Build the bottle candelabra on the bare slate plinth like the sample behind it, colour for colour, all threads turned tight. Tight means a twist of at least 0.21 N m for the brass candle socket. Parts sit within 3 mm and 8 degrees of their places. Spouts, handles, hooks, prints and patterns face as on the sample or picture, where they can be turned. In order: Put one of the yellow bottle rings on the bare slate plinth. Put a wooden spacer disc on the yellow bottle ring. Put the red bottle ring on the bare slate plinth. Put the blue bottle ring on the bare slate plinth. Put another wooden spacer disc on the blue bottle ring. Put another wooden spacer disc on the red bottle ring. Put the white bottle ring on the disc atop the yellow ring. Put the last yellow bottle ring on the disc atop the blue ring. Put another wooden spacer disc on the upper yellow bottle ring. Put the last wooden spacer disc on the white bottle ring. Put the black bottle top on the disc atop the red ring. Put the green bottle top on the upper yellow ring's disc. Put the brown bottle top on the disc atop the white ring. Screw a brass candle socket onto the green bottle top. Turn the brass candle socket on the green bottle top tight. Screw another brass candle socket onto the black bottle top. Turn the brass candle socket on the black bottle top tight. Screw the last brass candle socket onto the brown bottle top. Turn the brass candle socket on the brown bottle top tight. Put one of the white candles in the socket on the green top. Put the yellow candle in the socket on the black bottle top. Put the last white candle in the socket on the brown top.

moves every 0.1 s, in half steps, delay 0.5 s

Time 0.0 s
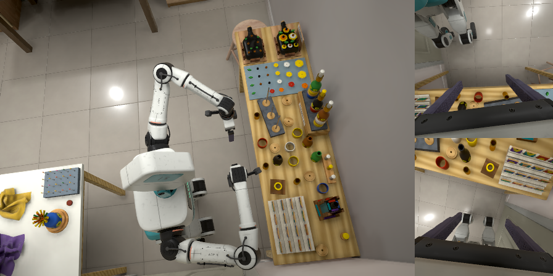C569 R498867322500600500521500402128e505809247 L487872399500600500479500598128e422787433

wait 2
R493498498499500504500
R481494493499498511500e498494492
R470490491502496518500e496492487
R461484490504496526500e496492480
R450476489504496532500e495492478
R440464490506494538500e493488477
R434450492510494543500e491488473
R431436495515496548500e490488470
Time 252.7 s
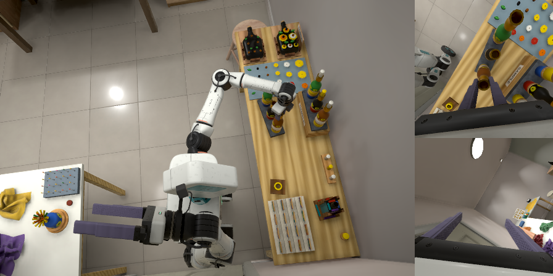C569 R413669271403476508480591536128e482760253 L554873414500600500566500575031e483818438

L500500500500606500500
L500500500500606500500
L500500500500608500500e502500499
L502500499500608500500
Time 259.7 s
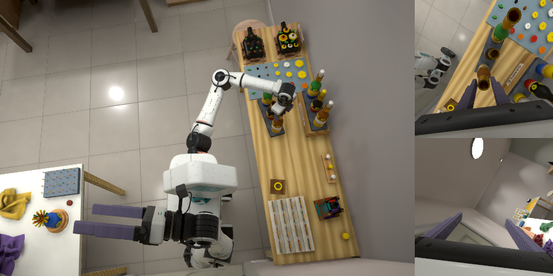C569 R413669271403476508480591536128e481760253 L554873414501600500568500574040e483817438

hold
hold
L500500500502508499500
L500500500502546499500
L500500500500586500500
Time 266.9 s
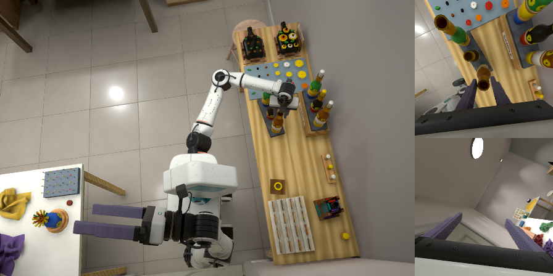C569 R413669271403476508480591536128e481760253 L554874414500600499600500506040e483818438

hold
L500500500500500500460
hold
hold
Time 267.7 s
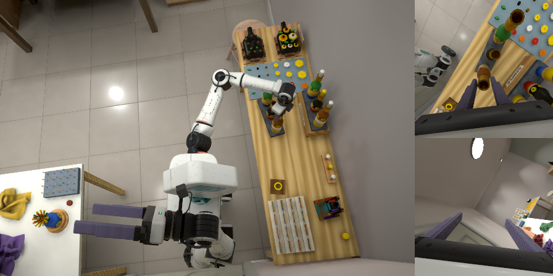C569 R413669271403476508480591536128e482760253 L554874414500600500566500575038e483818438

L500500500500546500500
L500500500500586500500
L500500500500604500500
L500502500500606500500e498500501
L500502500500606500500
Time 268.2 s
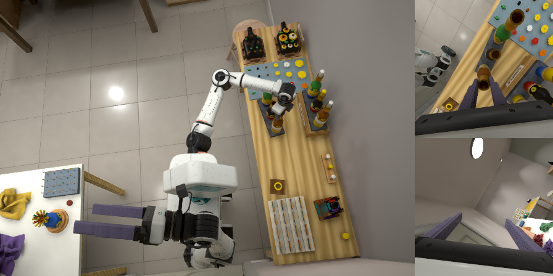C569 R413669271403476508480591536128e482760253 L554874414500600500568500573031e483818438

L502502499500608500500
L502502499500608500500
L502502499500608500500e500500500
L502502499500608500500
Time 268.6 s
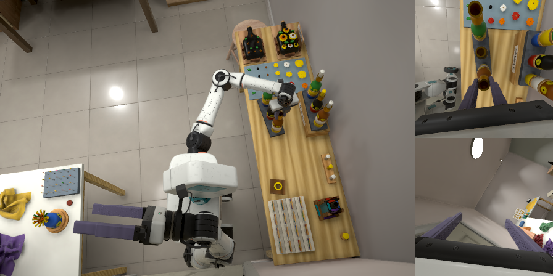C569 R413669271403476508480591536128e482760253 L553874414500600500598500521031e483819438

L502502499500608500500
L502502499500608500500
L502502499500608500500e500500500
L502502499500608500500
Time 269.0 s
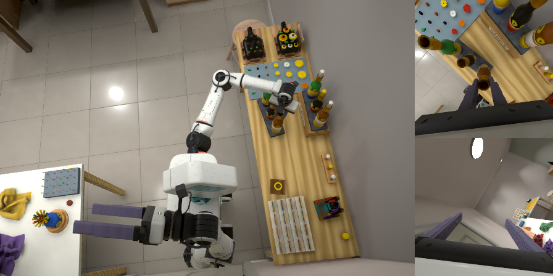C569 R413669271403476508480591536128e483759253 L553874414500600500577500436031e484819438

L502502499500608500500
L502502499500608500500
L502502499500608500500e498500501
L501502497500608500500
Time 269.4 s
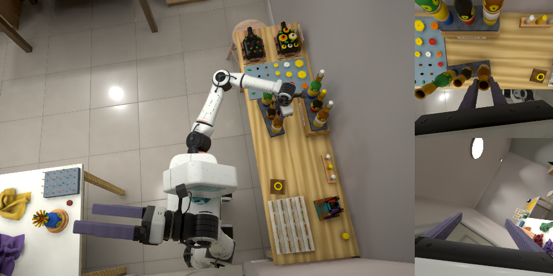C569 R413669271403476508480591536128e483759253 L553874414500600500506500400031e484819438

L501502497500608500500
L501502497498608501500
L501502497498608501500e498500501
L501502497500606500500
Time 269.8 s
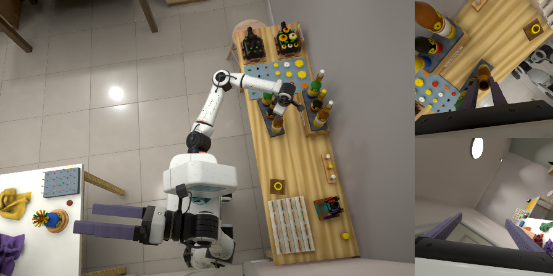C569 R413669271403476508480591536128e483759253 L553874415500600501432500427031e484820439

L501502497500608500500
L501502497500608500500
L501502497498608501500e498500501
L502502499500608500500
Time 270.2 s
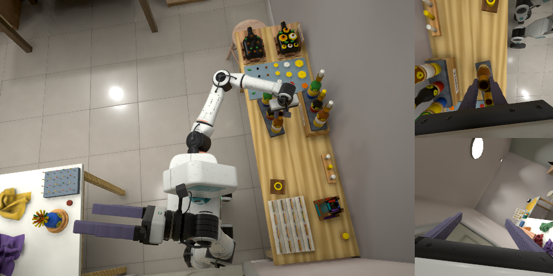C569 R413669271403476508480591536128e483759253 L553874415500600500400500499031e484820439

L502502499500608500500
L502502499500610500500
L502502499500604500500
L502502499500566500500e498498501
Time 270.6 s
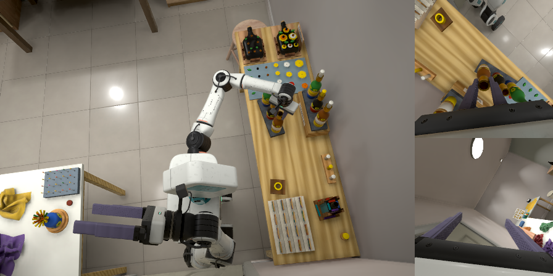C569 R413669271403476508480591536128e483759253 L553874414500600500430500571031e484821439

Re494500502
hold
hold
L499500498500502500512
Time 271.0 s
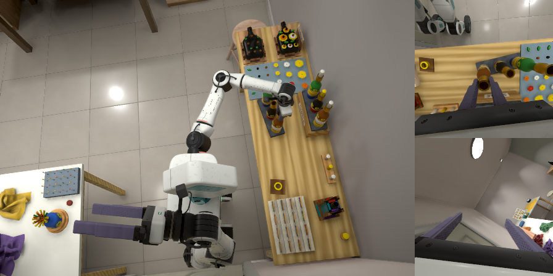C569 R413669271403476508480591536128e483759253 L553874414500600500500500600032e484821439

hold
hold
hold
hold
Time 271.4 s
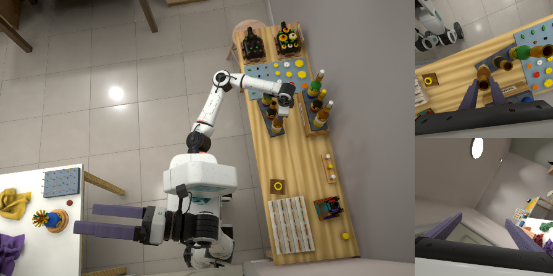C569 R413669271403476508480591536128e482760253 L554874414500600500510500599031e484821439

hold
L501500502500494500500
L501500502500458500500
L500500500500420500500e498496501
Re500500500 L500500500500404500500
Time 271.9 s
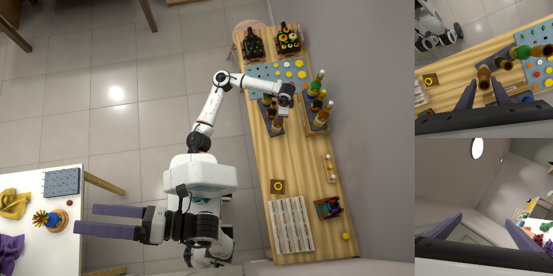C569 R413669271403476508480591536128e482760253 L553874414500600500511500599043e484821439

L500500500500402500500
L500500500500402500500
L500500500500402500500e497490499
L500500500500402500500
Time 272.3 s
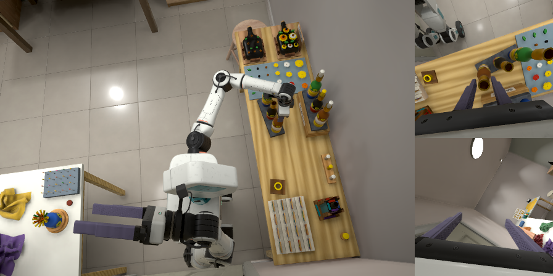C569 R413669271403476508480591536128e483759253 L554874414500600500490500599043e484821439

L500498500499402498500
L500500500500402500500
L500502500500400500500
L502500499500400500500
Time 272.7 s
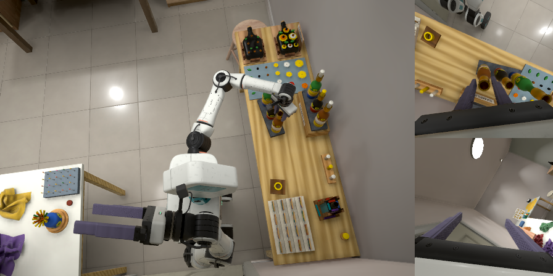C569 R413669271403476508480591536128e482760253 L553874414500600500426500567043e484820438

L500500500500402500500
L500500500500402500500e500496500
L500498500500408500500
L499480498499442498500
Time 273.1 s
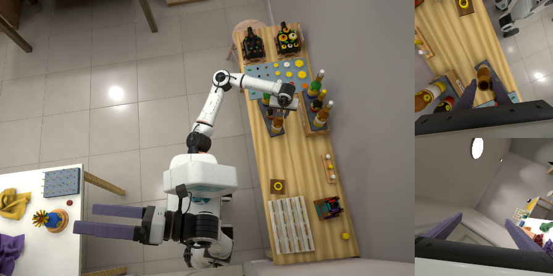C569 R413669271403476508480591536128e481760253 L553874414500600501400500499043e484820438

L501460497499478498500
L512452492499492498500
L524460484497492497500
L539486473496488493500
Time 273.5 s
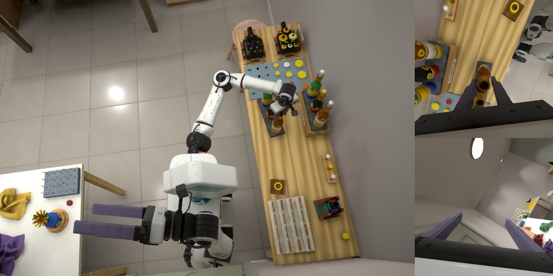C569 R413669271403476508480591536128e482760253 L554874414499600500427500432043e484820438

L553514462495482491500e530486482
L565536454494476489500e536494480
L574544449494472487486e539504479
L575550446493470485500e539508479
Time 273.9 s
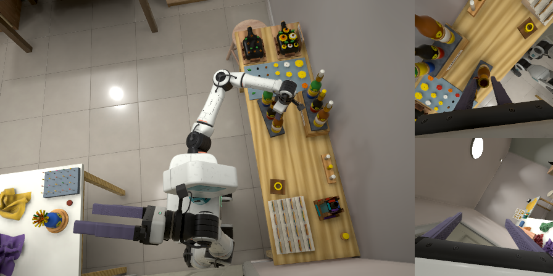C569 R413669271403476508480591536128e482760253 L555866413501600499442500418043e486817437

L576550448494470483500
L573548451494470483500
L571546454494468483500
L571546454496468482500
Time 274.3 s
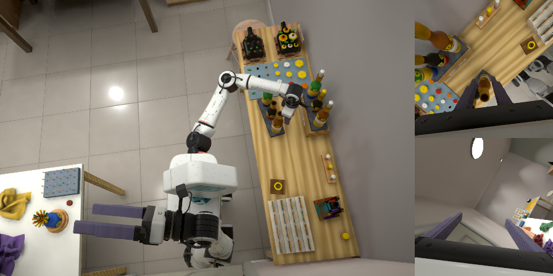C569 R413669271403476508480591536128e482760253 L567870404508600496455500411043e494816432

L573546453498470482500
L575548453500468481500
L575548453500468481500
L577548452500470481500
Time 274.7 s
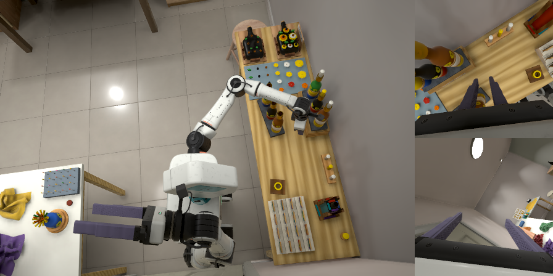C569 R413669271403476508480591536128e482760253 L584880393520598495477500403029e503818427

L575550453501472483500
L569548454502476487500
L561542461503482489500e542520430
L542534474503488491500
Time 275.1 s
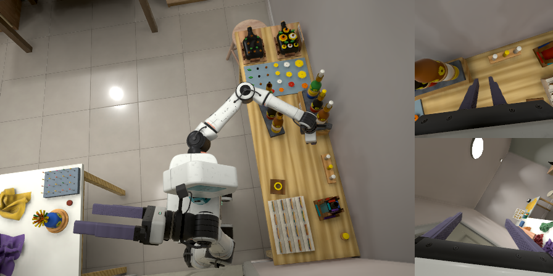C569 R413669271403476508480591536128e482760253 L599891383532595500501500400029e513821417

L523526486
L510516497501498497500
hold
hold
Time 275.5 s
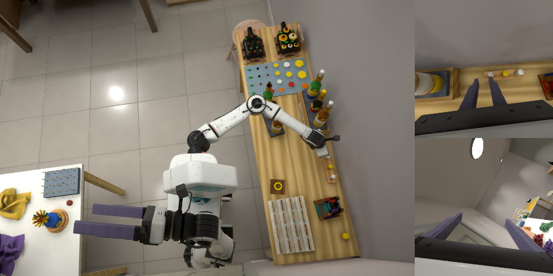C569 R413669271403476508480591536128e482760253 L615901372541591508520500402029e524826402

hold
L498512501
L497524499
L497536499
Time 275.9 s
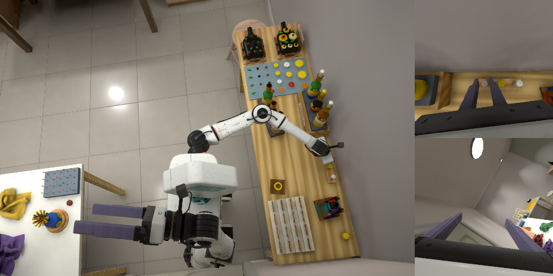C569 R413669271403476508480591536128e482760253 L619906370543589511524500403029e526829398

L500538500499500498500
L500532500
L500522500
L500510500
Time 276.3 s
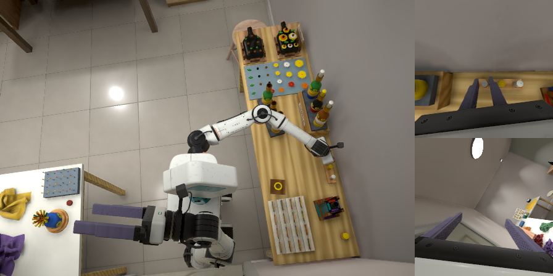C569 R413669271403476508480591536128e482760253 L619907370544589511525500403029e526830398

L500504500
hold
L500500500500500500471
hold
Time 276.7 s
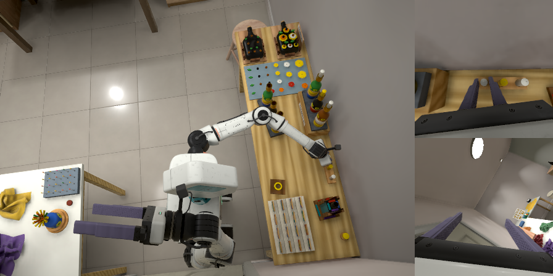C569 R413669271403476508480591536128e482760253 L619914370544589511525500403029e526833397

hold
hold
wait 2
L500488500
L500466500
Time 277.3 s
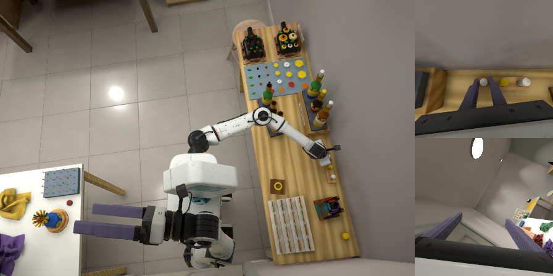C569 R413669271403476508480591536128e482760253 L619916370544589511525500403029e526834397

L496446506
L488434514
L473434532
L453444551
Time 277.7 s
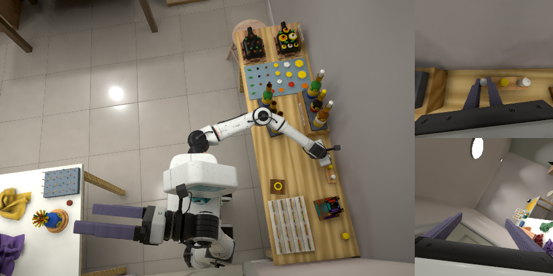C569 R413669271403476508480591536128e482760253 L619916370544589511525500403019e526834397

L441452565
L437456571
L435456573
L435456573e429478567
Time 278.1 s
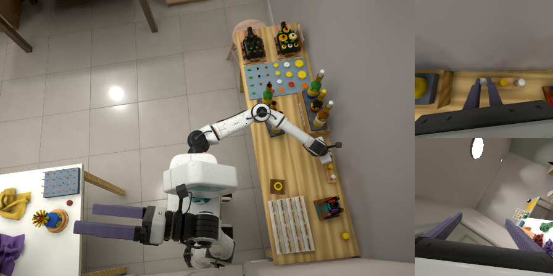C569 R413669271403476508480591536128e482760253 L618905371545589511525500403019e525828401

L435456573
L434456574
L435456573
L435456573
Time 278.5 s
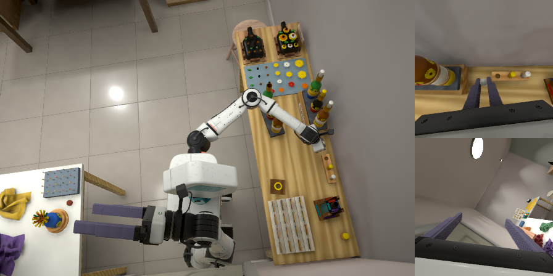C569 R413669271403476508480591536128e482760253 L605892386545589511525500403019e510821421

L435456573
L435454573
L435454573
L437456573
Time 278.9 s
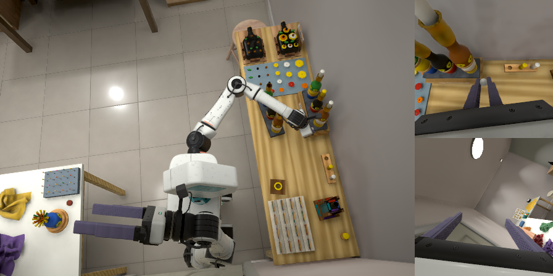C569 R413669271403476508480591536128e482760253 L590883402545589511524499403019e493819434

L437454573
L435454573
L435456573501500502500
L437456573
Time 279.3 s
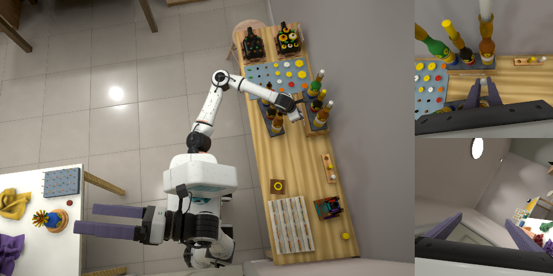C569 R413669271403476508480591536128e482760253 L576872418545589511524499403019e476823442

L437454573
L437456571
L444466562
L457482550
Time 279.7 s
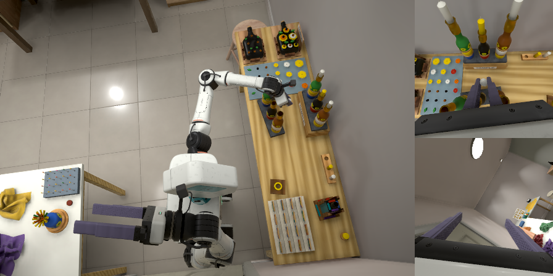C569 R413669271403476508480591536128e482760253 L562862434545589511524499403019e462828445

L473502534
L487524517e484520497
L496528506e491518499
hold
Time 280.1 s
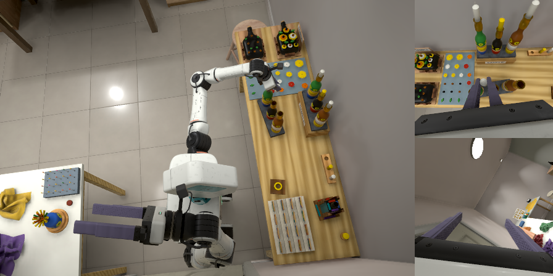C569 R413669271403476508480591536128e482760253 L548853449545589510524499403019e454833445

hold
hold
L500500500
L500502500
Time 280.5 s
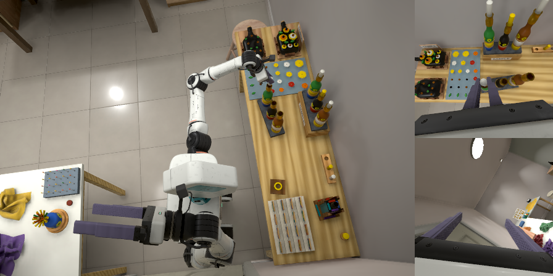C569 R413669271403476508480591536128e482760253 L543854455544589511524500403019e451835445

L500508500
L500516500
L500520500
L500520500
L500518500
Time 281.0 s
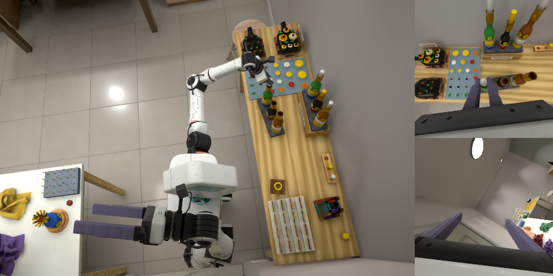C569 R413669271403476508480591536128e482760253 L543856456544589511524500403019e450837445

L500520500
L500524500
L500526500
L500526500
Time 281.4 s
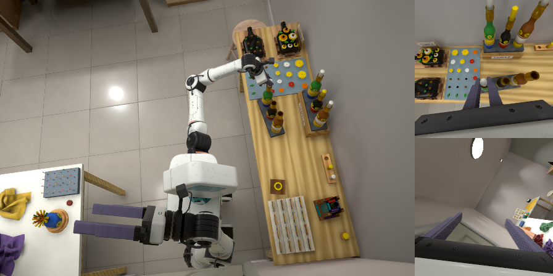C569 R413669271403476508480591536128e482760253 L543859456544589511524500403019e449838445

L500524500
hold
hold
hold
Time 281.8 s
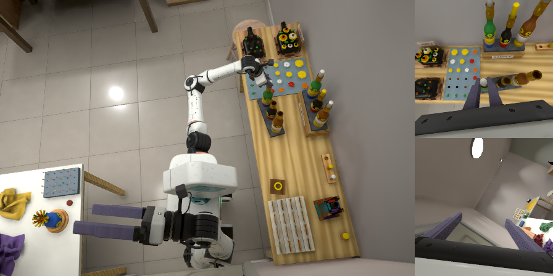C569 R413669270403476508480591536128e482760253 L543862456545589511524500403019e447839445

L500514500
L500506500497500505512
L500504500
hold
hold
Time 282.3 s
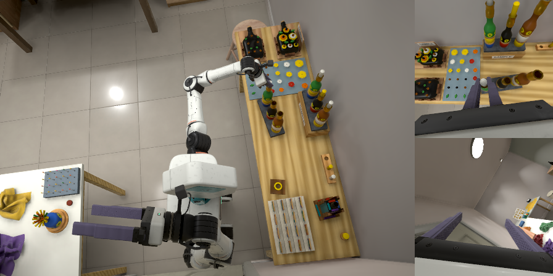C569 R413669270403476508480591536128e482760253 L543862456545588512525500403019e447839445

hold
hold
L500496500
L500476500
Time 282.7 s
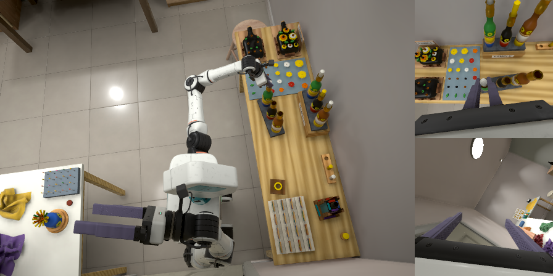C569 R413669271403476508480591536128e482760253 L543863456544589511525500403024e448838445

L502452499
L504428494
L510416486
L522434472
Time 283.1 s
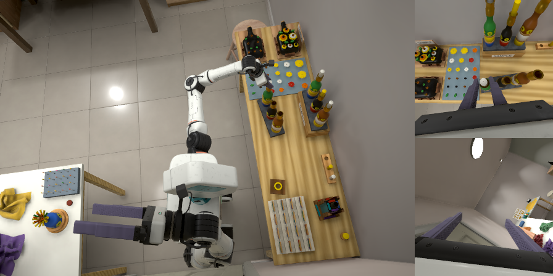C569 R413669271403476508480591536128e482760253 L543863456543589511525500403031e448838445

L535466457
L546502441
L556530427
L560546424
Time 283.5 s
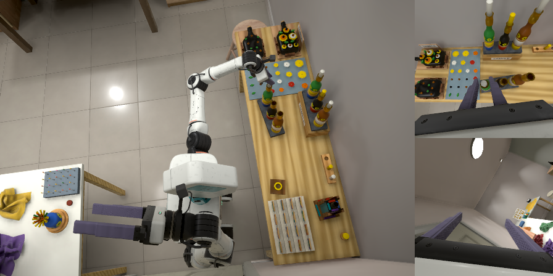C569 R413669271403476508480591536128e482760253 L544851455544589511524500403031e452835445

L560550424
L560550424e537478492
L560550424499502498500e541472489
L560548424e550476486
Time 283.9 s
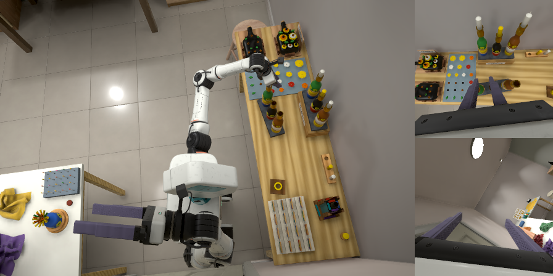C569 R413669271403476508480591536128e482760253 L554847442543589511525500403031e462827445

L560550424
L561552423
L560552424
L560548424
